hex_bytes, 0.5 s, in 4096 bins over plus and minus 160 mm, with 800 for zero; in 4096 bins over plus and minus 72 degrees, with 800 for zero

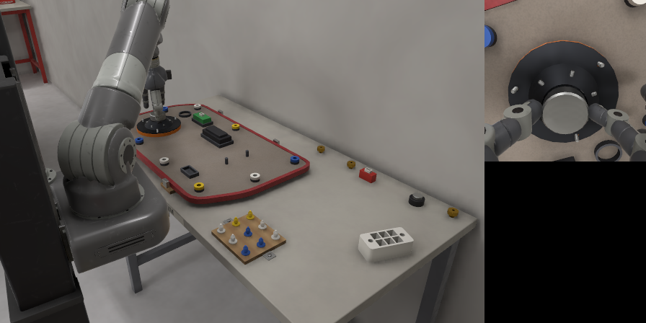R -319 569 1406, -1 100 4, -30 -4 95, 53, tips 0 -39 176, 30 96 176, 0 37 178, -30 101 174. Base. Camera 1516, -1 48 87, 100 2 0

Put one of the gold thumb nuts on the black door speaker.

7FD80C6938008008008E78007A58028008F87718008638038008B678B800800800
